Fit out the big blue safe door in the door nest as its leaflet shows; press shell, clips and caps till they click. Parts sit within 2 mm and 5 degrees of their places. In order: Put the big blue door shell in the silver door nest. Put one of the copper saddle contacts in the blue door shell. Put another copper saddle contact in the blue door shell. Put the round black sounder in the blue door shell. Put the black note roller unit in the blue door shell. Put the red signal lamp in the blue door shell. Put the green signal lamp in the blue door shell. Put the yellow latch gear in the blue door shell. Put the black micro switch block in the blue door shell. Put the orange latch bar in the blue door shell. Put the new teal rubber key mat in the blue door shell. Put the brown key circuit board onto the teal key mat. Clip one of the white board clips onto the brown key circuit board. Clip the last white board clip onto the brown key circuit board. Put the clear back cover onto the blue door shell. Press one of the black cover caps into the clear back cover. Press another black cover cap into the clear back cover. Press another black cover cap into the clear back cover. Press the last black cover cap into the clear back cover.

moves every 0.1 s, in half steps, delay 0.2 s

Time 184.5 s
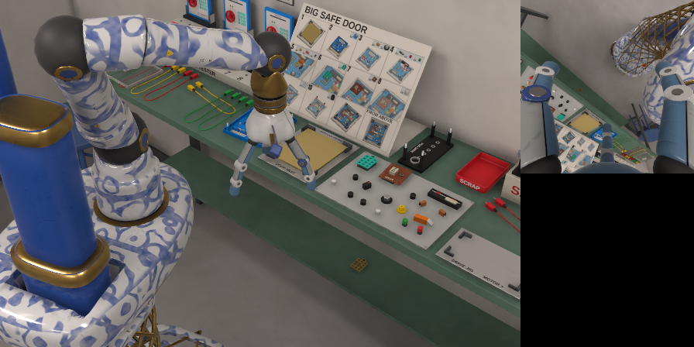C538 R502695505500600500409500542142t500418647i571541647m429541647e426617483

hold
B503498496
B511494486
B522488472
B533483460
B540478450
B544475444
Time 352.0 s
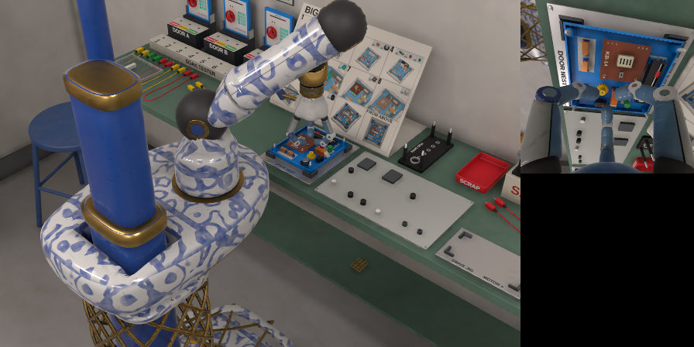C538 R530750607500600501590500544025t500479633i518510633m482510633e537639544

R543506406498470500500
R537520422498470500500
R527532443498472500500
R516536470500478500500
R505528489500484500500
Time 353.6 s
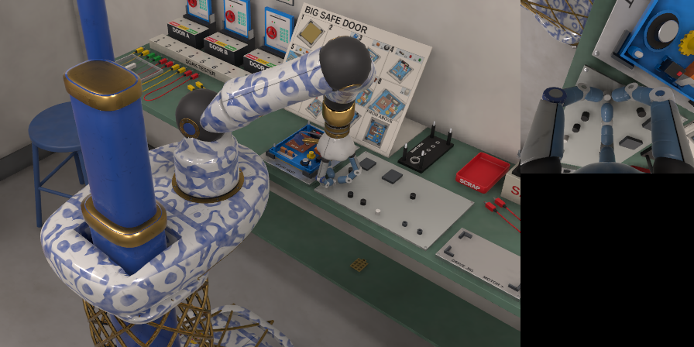C538 R542761581500600500569500573015t500485633i513508633m486508633e536645520

Rt500505500i496497500m504497500
Rt500505500i496497500m504497500
R500500500t500503497i495497496m505497496
R500494500t500503496
R500484500i494497494
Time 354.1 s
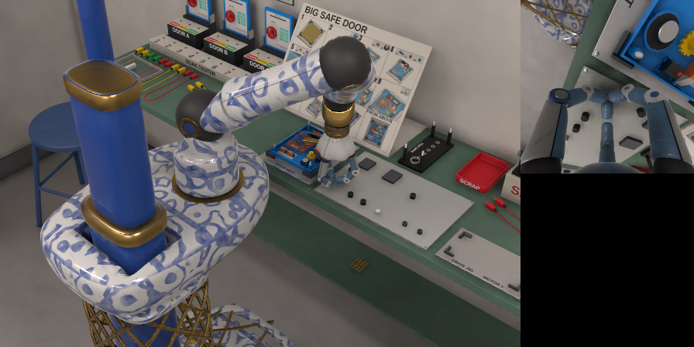C538 R542761581500600500569500573006t500490634i510506634m490506634e536645520

R500462500500498500500t500504496i494497495m506497495
R497446506500494500500t500505496i493496494
R483446528500490500500t500506496m507497494
R468460553500488500500i492496494m508496494
R460478568498488500500t500507495i491495493
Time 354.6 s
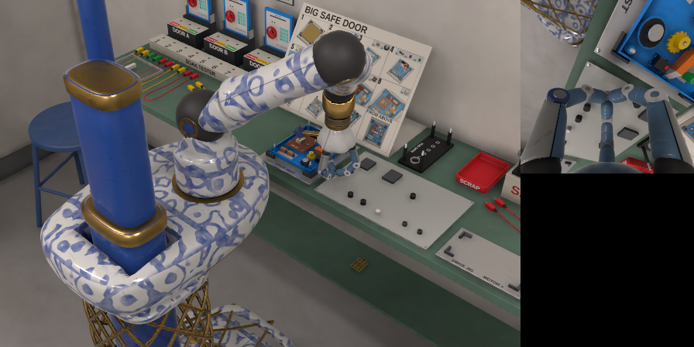C538 R542754582500600501567500574006t500490633i510505633m490505633e532641518

R457492574500488500500i490495492m509495493
R455498575500488500500t500508495i489494492m510495493
R453502575500488500500t500508494i489494491m511494492
R458510570500490500500t500507495i490494492m509495493
R463518560502494502500
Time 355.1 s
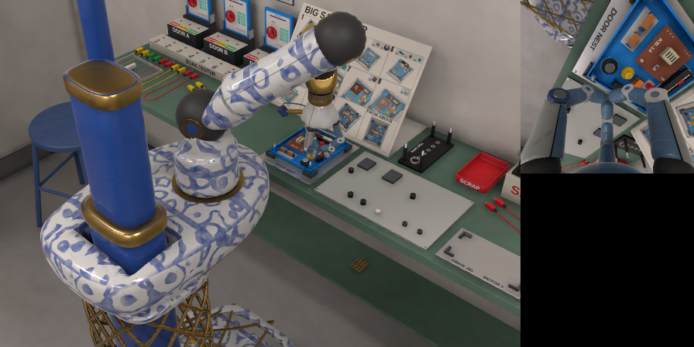C538 R531748600501600500558500581006t500490633i510506633m490505633e536639537

R476522537502496502500i489494492m510495493
R488520517t500508494i489494491m511494492
R498512504
R500504500
R500500500t500507495i490494492m509495493
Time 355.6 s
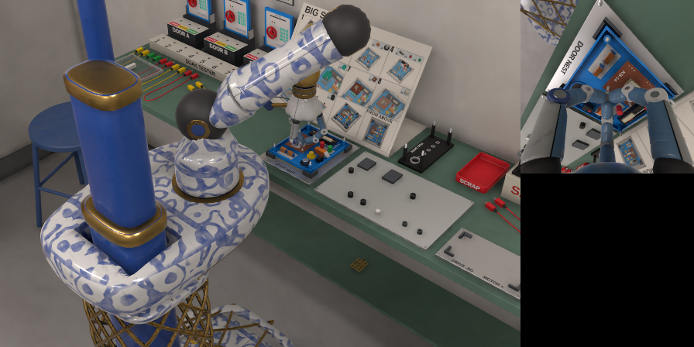C538 R524752611500600500554500584006t500490633i510506633m490505633e539643547

hold
R500500500
R500502500
R500506500
R500508500
R500510500
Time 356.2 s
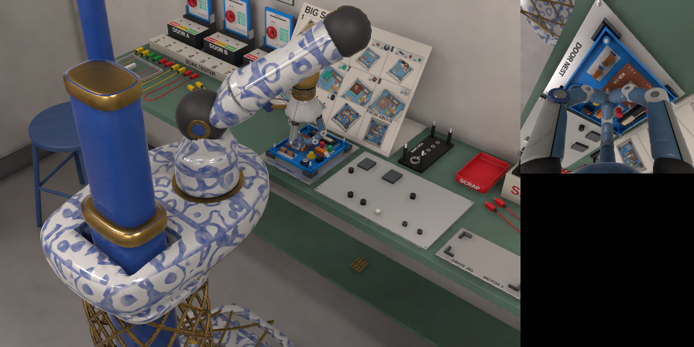C538 R524753611500600500554500584006t500490633i510506633m490505633e539643547

R500512500
R500510500
R500506500
R500502500
Rt500508494i488494490m511495492
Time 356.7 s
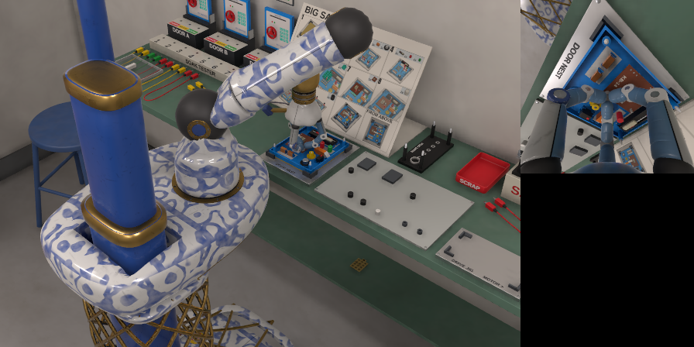C538 R524756611500600500554500584006t500490633i510506633m490505633e540645548

Rt500509493i487493489m512494491
Rt500510493i486492488m513493490
R500506500
R500510500
R500512500
R500514500
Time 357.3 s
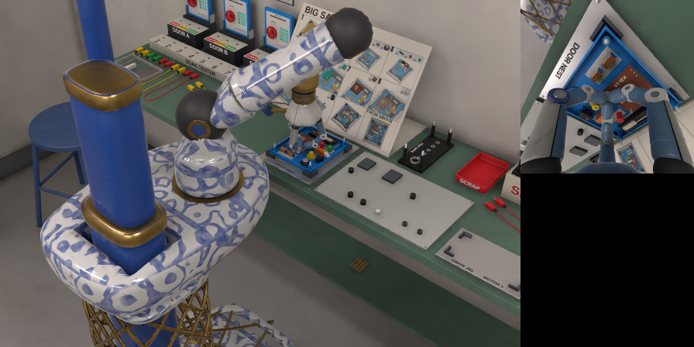C538 R524756611500600500554500584006t500490633i510506633m490506632e540645548

hold
hold
R500514500i486492490
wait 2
R502500500t500505497i493496496m507496496
Rt500500501i499500500m501500500
R500500500t500499500i501500500m499501500
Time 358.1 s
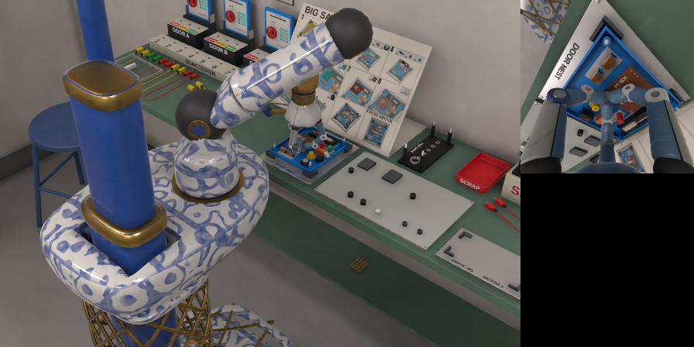C538 R524757611500600500554499584006t500490632i510506632m490506632e541645549

Rt500498500i502501500m498501500
R500494502t500497500i502502500m497502500
R502486498t500496500i503502500m497502500
R510474487t500493500i505503500m494503500
R520466470i505503500m495503500
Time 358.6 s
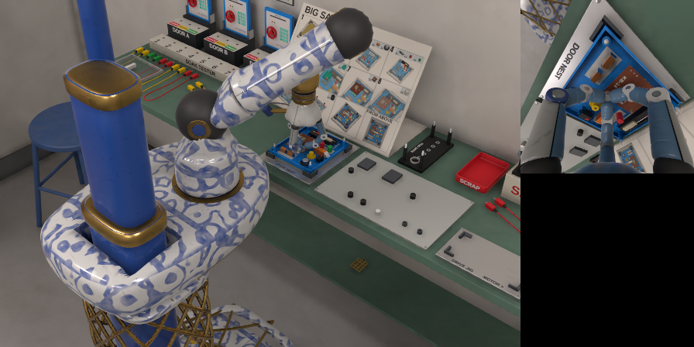C538 R524756611500600500554500584009t500488633i511506632m489506632e540645548

R541472444
R557484422t500498500
R565494409
R568500403
R570502403
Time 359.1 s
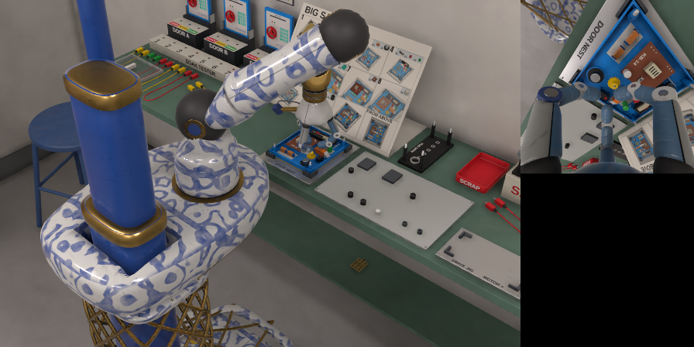C538 R532750600500600501554500584022t500481633i517510632m483510632e536640534

R572500404
R570500401
R570500401
R570502403
R567506407
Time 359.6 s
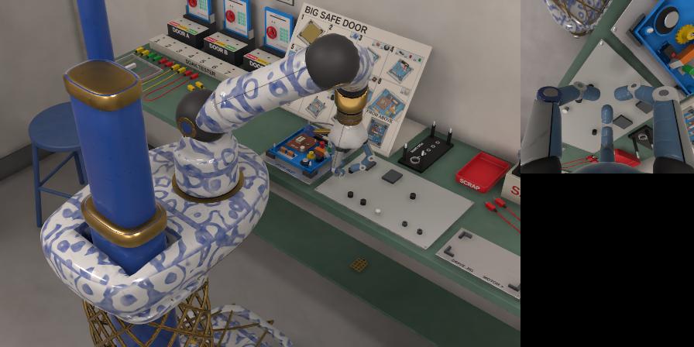C538 R550750575499600501554500584023t500480633i517510633m483510632e529641511

R553520424
R538534446
R519536474
R507528493
R500514500
